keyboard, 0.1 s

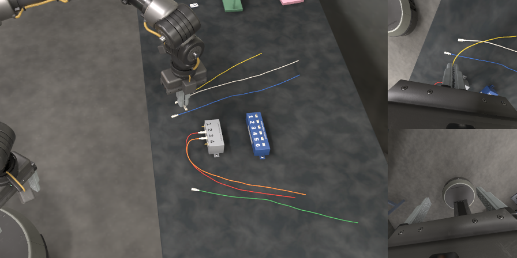R -352 1048 637, 0 100 0, -51 0 -86, 110. L -4 1157 1040, -1 100 3, 90 0 43, 3. Camera 1229, 2 78 63, 100 -2 0

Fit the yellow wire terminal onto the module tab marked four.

L> s15 q8 x3
